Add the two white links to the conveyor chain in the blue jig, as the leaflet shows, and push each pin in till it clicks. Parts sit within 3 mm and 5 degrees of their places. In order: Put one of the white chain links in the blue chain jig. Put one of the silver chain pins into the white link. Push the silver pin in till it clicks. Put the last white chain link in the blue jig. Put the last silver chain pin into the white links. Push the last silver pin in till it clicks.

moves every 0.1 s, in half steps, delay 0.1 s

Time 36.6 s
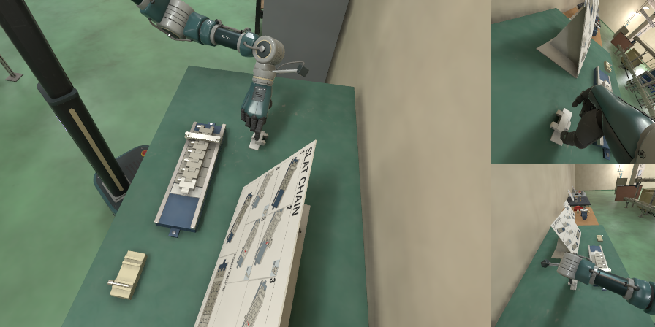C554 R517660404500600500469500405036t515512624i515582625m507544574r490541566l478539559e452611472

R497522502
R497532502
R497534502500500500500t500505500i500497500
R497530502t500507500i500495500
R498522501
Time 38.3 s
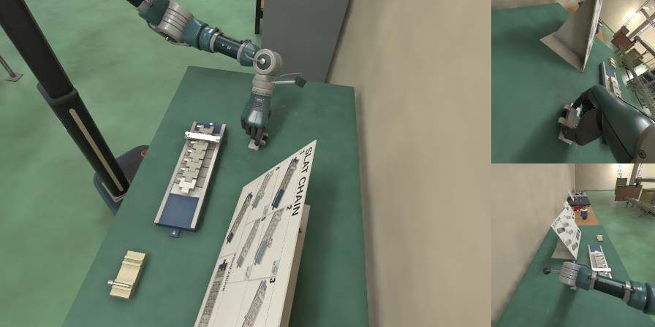C554 R517669404500600500470500405023t515521625i515573626m507544570r491540562l479539556e451613469

R495432499500498500500m500500497r499500497l500500498
R489422493498494501500
R482426485498486501500m500500497r500501497l500501498
R471448471500476500500
R461474458501468502500
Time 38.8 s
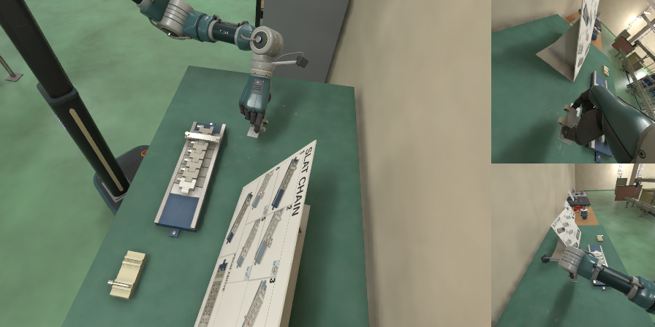C554 R515651402500600500475500403023t515521625i515573626m507544565r490540558l479540553e451612473

R457490453500464500500m500501498r500501499l500501499
R457496453498464501500
R456498454498462501500
R456498454500462500500r500502499
R456498454499462498500
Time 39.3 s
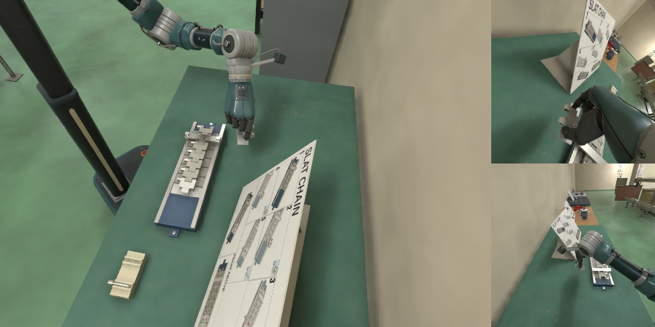C554 R505648390499600500508500400023t515521625i515573626m507545562r490542556l478541551e443619470

R456500454499464498500
R456500454500464500500
R457500453498462501500
R457500453498462501500
R456500454500464500500
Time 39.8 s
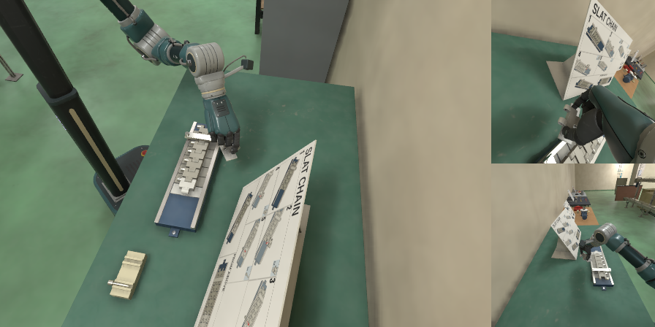C554 R494648378500600500542500409023t515521625i515573626m507545562r490543556l478541551e433627460

R456498454500464500500
R457498453500462500500
R456500454500462500500
R456500454500462500500
R459498455500462500500
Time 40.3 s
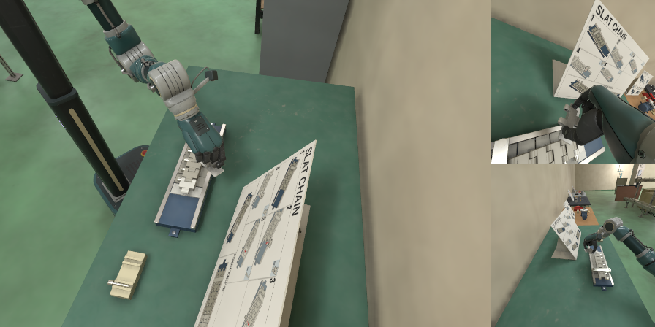C554 R482648365500600499571500429023t515521625i515573626m507545562r490543556l478541551e422631444

R459500455502464499500
R459498455502464499500
R459500455500462500500
R459500455500462500500
R460506457500464500500
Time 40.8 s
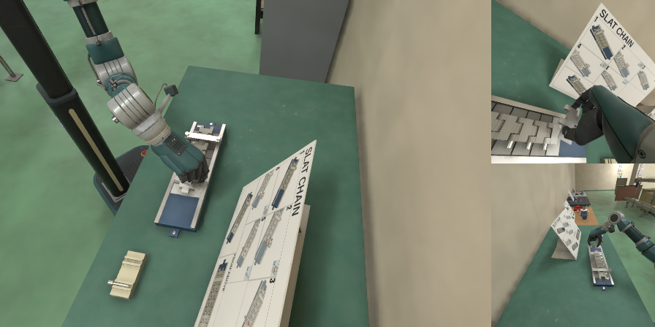C554 R471648352500600500591500459023t515521625i515573626m507545562r490543556l478541551e411630426

R465522465500470500500
R474538473500478500500
R486542488
R495534499
R500518504
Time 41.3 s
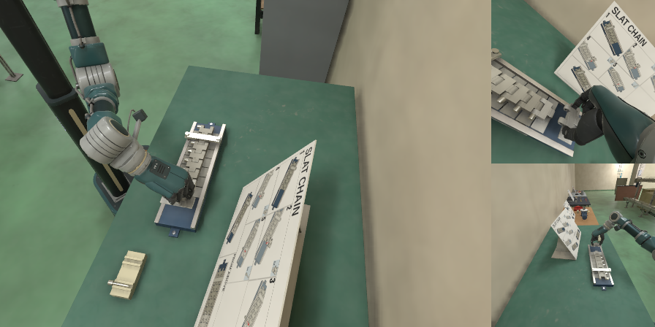C554 R463656343500600500598500482023t515521625i515573626m507545562r490543556l478541551e404627416

hold
hold
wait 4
R500498504500498500500
hold
R502498503
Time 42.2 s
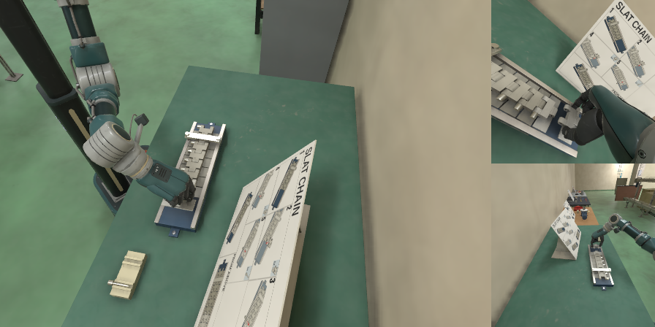C554 R464657343500600500598500482023t515521625i515573626m507545562r490543556l478541551e404627416

hold
hold
R498506504
R499514505
R500518507e509502506
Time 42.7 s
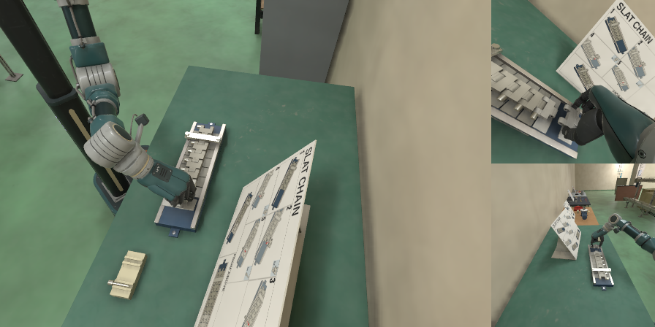C554 R464659343500600500598500482023t515521625i515573626m507545562r490543556l478541551e404627416

R500518504
R503514505
R503510505
R501504506
R498502508
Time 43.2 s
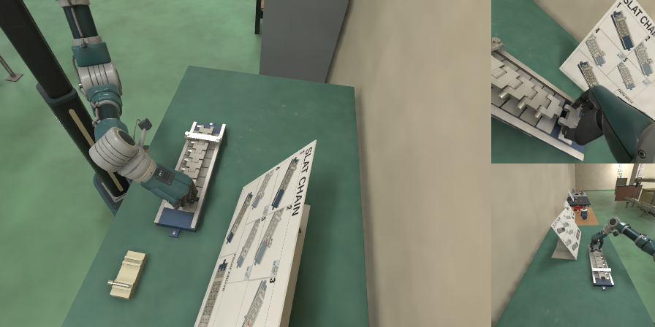C554 R464663344500600500598500482023t515521625i515573626m507545562r490543556l478541551e405627418

R500500512
R502502515
R502502515
R501502513
R501502509
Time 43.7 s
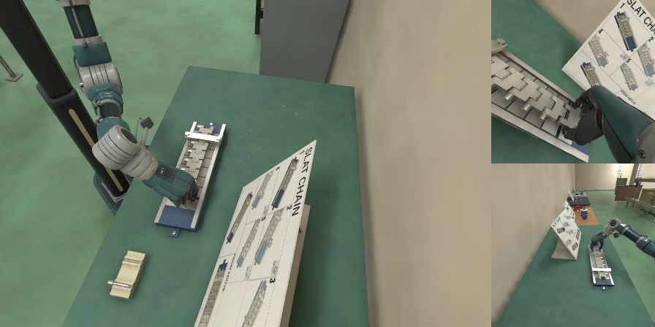C554 R465663347500600500598500482023t515521625i515573626m507545562r490543556l478541551e405629420

hold
hold
hold
hold
R499498503t500506499i501494499
Rt500499500i500499500
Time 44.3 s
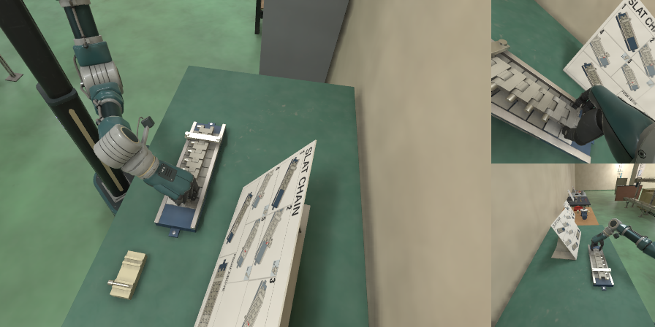C554 R465664347500600500598500482023t515521625i515573626m507545562r490543556l478541551e405629421

Ri500501500
Rt500499500i500502500
R499498503t500498500i500502500
Rt500497500i500503500
Rt500494500i500506500m500499504r500498504l500499502
Rt500496500i500505500m500499506r500499503l501498505
Ri500502500m500500507r500498507
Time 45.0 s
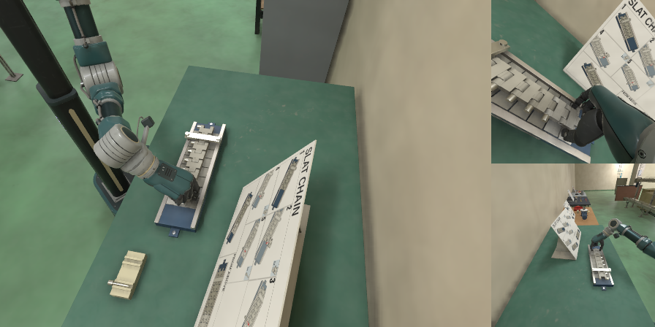C554 R465664347500600500598500482030t515516625i515577626m507545563r490543556l478541552e405629421

Rm500500506r500499504l500499503
Rm500500506r500500504l500500502
Rr500500502l500500502
R499490503r500500502
R499476503t500501500l500500502
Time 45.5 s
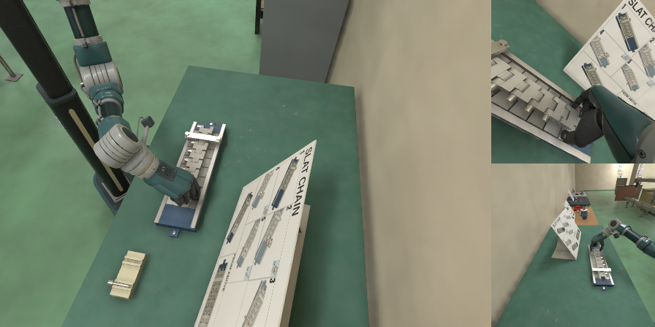C554 R465664347500600500598500482033t515513625i515580626m507544573r490541563l478539557e405629421

R495462496502504499500r500500502
R489450486502512499500
R482454474503522498500t500506500i500494500r500499501
R474474465506530499500t500511500i500488500
R471492459508534498500t500512500i500487500e514492489
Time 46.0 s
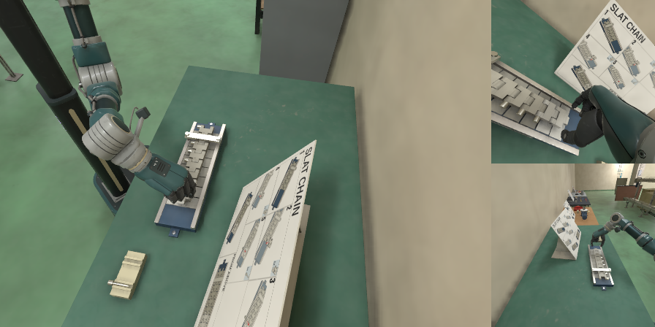C554 R462653343501600502596499471029t515517625i515577626m507544574r490541566l478539559e405627418

R470498458508536498500t500505499i500492499
R470500458507538496500t500504499
R470500458507538496500i500495499l501500500
R470498458507536496500t501507499i501492498m500500498r500500498l501500499
R470496458504536495500t500502500i500501500m499500500r499500500l500500501
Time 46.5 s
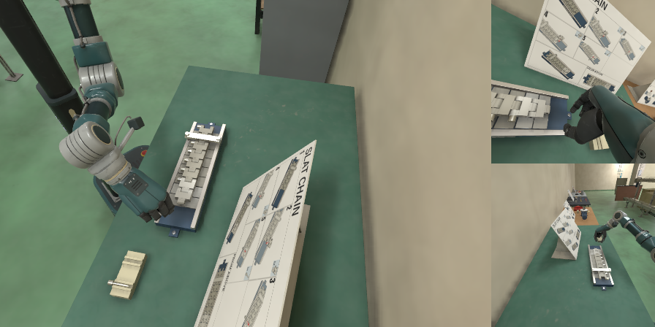C554 R455653332506599509582500443014t515526624i515565625m507544574r490540566l478539559e407626416

R471498459504536495500t500502500i500499500l500500501
R469500460504536495500t499498501i499505501r500500501
R468498459504536495500t500499501
R470498458503536493500
R471498459503538493500e518488487
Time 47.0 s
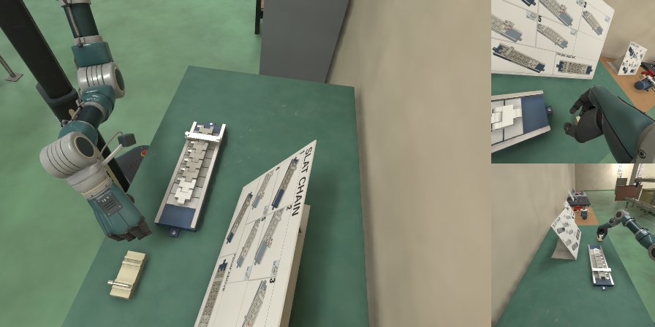C554 R446653319516598510555500417012t515528625i515565625m506544574r490540566l479539560e409624412

R469498460503538493500e518488487
R470498462503536493500
R469498460500536493500e494490483
R471498459500536493500e474494481
R470500462500536493500e470494478
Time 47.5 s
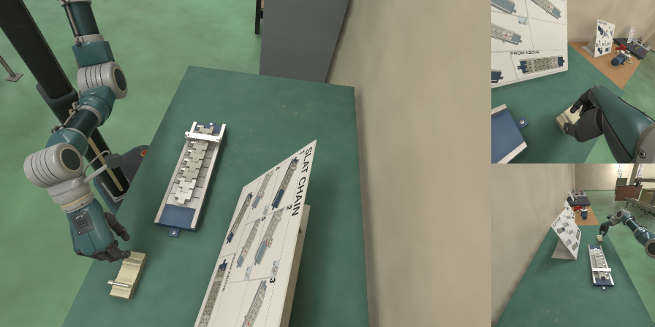C554 R439653308525597507526500404012t515528625i515565625m506544574r490540566l479539560e410622409

R470500462500536493500e476490480
R470498462500536493500e480486479
R474504465499534491500e486488481
R476514468498532492500e487490482
R482522478498524497500e489492486
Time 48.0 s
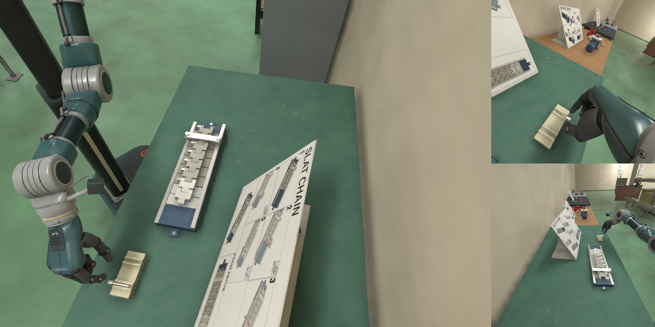C554 R430654296533594497490500401012t515528625i515565625m506544574r490540566l479539560e403619403

R492528491e489494490
R498522501e489496493
R500510504499502498500
hold
R499498503500500500500
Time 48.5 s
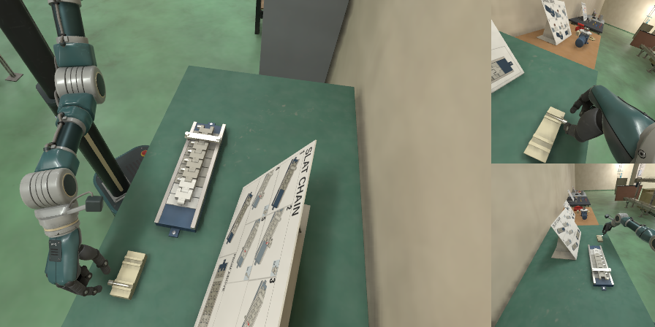C554 R429660293534594494482500402012t515528625i515565625m506544574r490540566l479539560e401619403

hold
hold
hold
R503508505
R503518505
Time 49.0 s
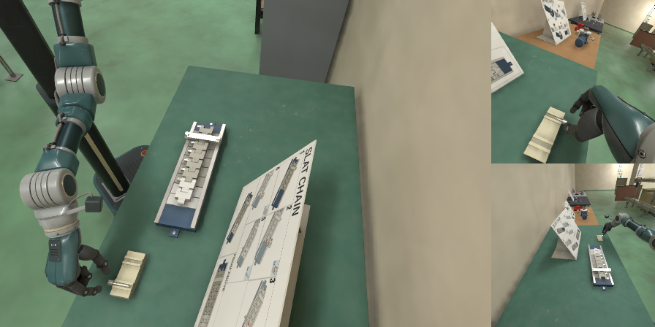C554 R428660293534594494482500402012t515528625i515565625m506544574r490540566l479539560e400619403

R505524504501498502500
R505526504t500504500i500498500
R504520502500500500500t500506500i500496501
R502514503t500506500
Rt500506500i501495500
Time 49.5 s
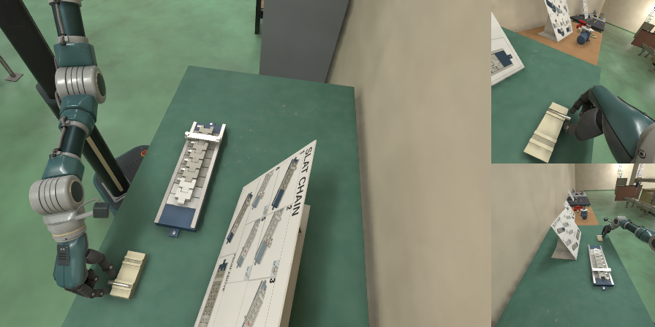C554 R430666293533594495483501402008t515531625i515564626m506544574r490540566l479539560e401619403

R502500503t500505500i501492500
Rt500501500
Rt500502499i500497499
Rt501507497i501494497m500500499r500500499l500500499
Rt501511497i501493497m501500497r500500497l500500497
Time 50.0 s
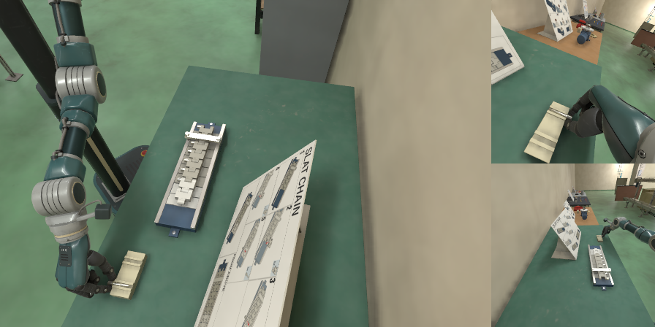C554 R430667293534594495482501402002t515534625i516558627m506544574r490540566l479539560e401618402

Rt501510497l501500497
Rm500500497r500500497
Rt501508498m500500497r500500497l501501498
Ri501492497m500500497l500500498
R499494503m500500497r500500497l500500498
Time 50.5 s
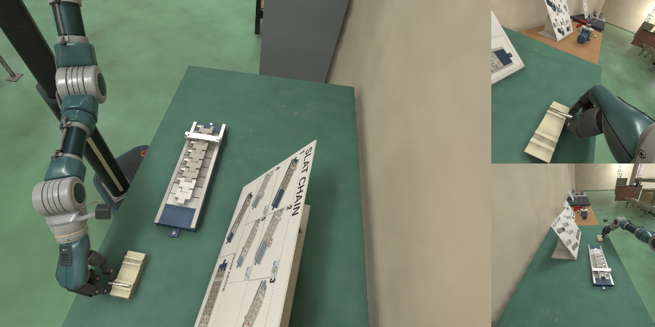C554 R430667293534594495482501402000t515536624i516558626m506544569r490540561l479540556e401619402

R499486503m500500497l500500498
R500474507
R503456520i501493498m500500497r500501498l500501498
R507448535
R512458563
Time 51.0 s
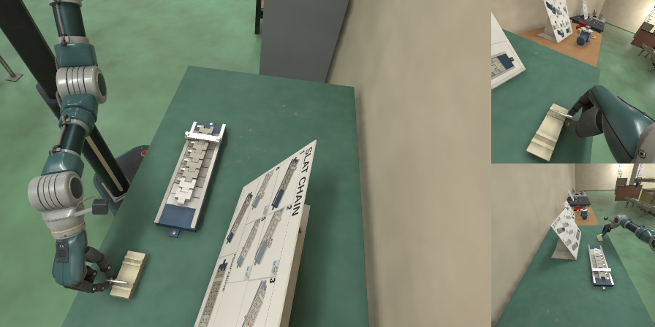C554 R430662295533594494482500402000t515536625i516558625m506544566r491540559l479540553e401620404

R517476586500502500500r499502499l500501499
R522490597
R524496600
R522500601501502497500
R520502602
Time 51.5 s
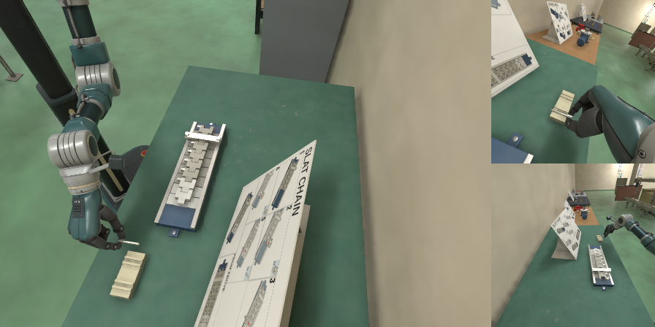C554 R435655319533594493481500402000t515536625i516558626m507544564r490542557l478541552e403631427

R520500602e518520587
R522500601500502500500e518516587
R523504599e513510586
R521508592
R521520576
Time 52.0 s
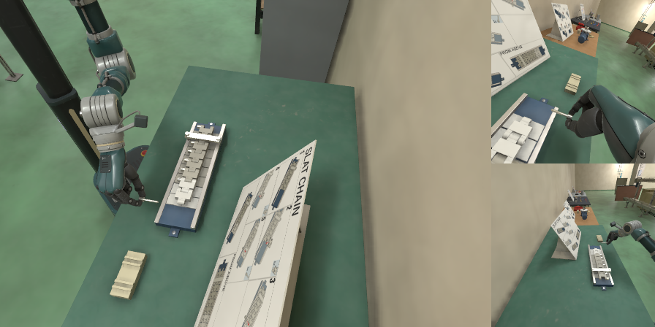C554 R441656345534594492479500402000t515536625i516558626m507544564r490542557l478542552e406635452

R520534556
R515536528
R508528509
R503514501
hold
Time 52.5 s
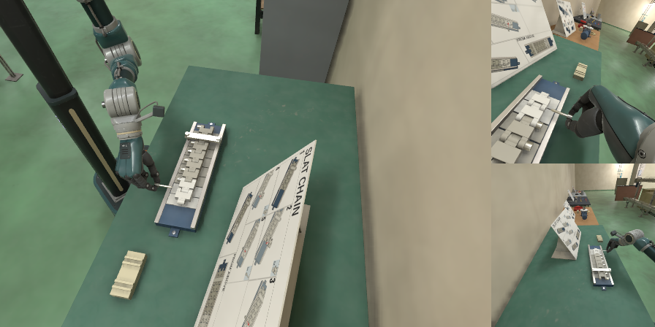C554 R445664355533594493479500402000t515536625i516558626m507544564r490542557l478542552e407635460

hold
R498498501
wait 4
R497500499
hold
hold
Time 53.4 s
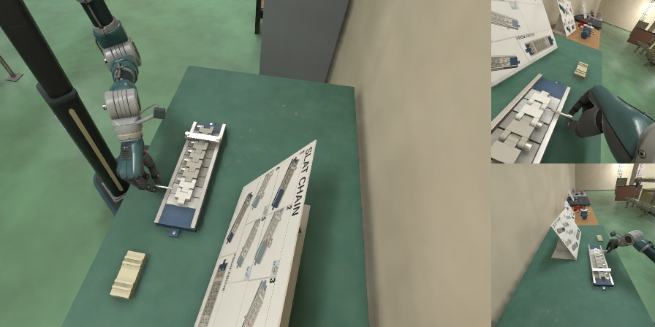C554 R445664355534594493479500402000t515536625i516558626m507544564r490542557l478542552e407635460

hold
R504500502500502500500
R509502504
R511504503
R508502502
R508500502
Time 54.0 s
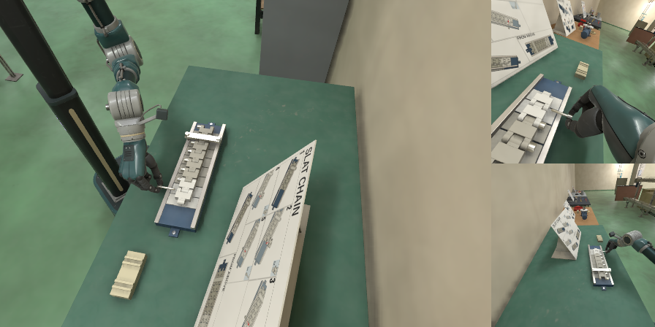C554 R447665355533594493478500402000t515536625i516558626m507544564r490542557l478542552e408635460

R507500500
R505500501
R505498501
R503498501
hold
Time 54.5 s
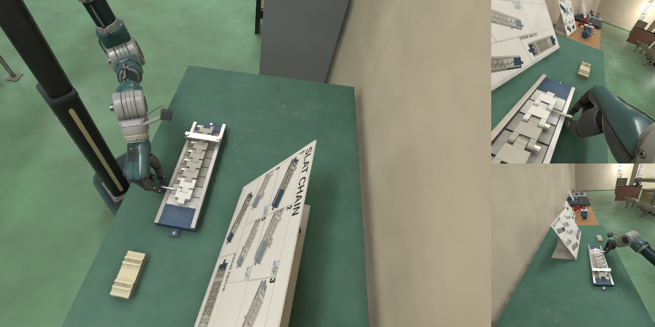C554 R449665355533594493478500402000t515536625i516558626m507544564r490542557l478542552e410635460

hold
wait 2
R504498500
R511498498
R513498499
R512498500
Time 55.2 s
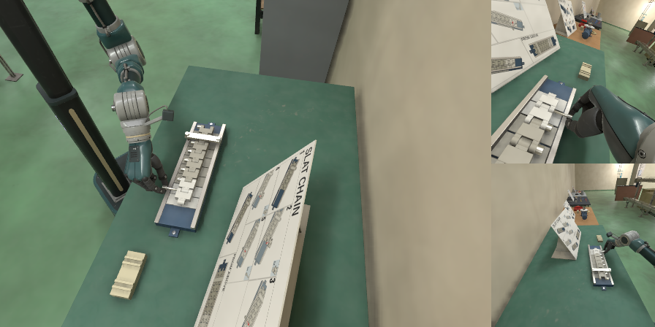C554 R451665354533594493478500402000t515536625i516558626m507544564r490542557l478542552e411634459

hold
R501500502
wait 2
Rt502506498i501494498
Rt500502499i500498499
Rt500499500i500501500
Rt500499500i500501500
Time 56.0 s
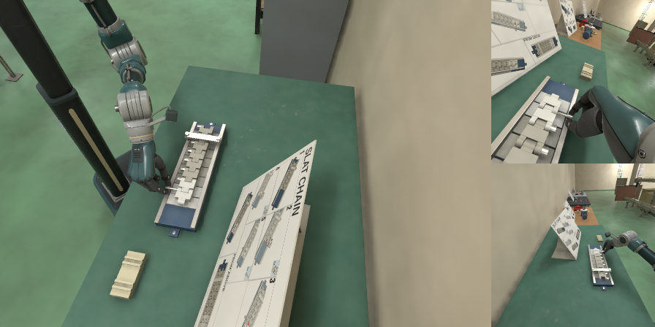C554 R452665354533594493478500402002t514535624i516560626m507544564r490542557l478542552e412634459

Rt500498500i500502500
Rt500497500i499502500
Rt500495500i499504500m500500502r500499501l500499501
Rt501495500r500498503l501498503
Rt501496500i500502500m500497505r500497504l500499503
Rt501499500m500498505r500499506l501498503
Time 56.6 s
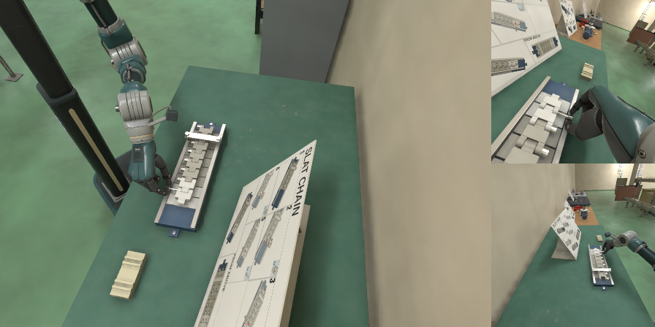C554 R452665354533594493478500402008t514531624i515563626m507544566r490541558l478540553e412634459

R497498502l500499505
R488498503t500501500m500500502
R479500504m500500502r500500502
R480500498501500506500m500500502r500500502
R488498491503498512500
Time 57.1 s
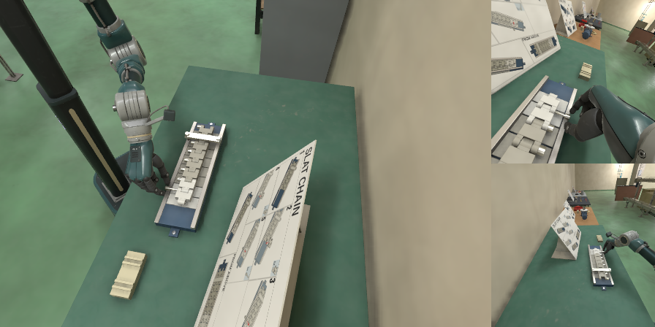C554 R450665354533594493478500402008t515530624i515564626m507542572r490540565l478539559e410634459

R495496484504496518500m500501502
R500496481504494521500
R502496485503496517500
R504498491503498512500m499501501
R507496496
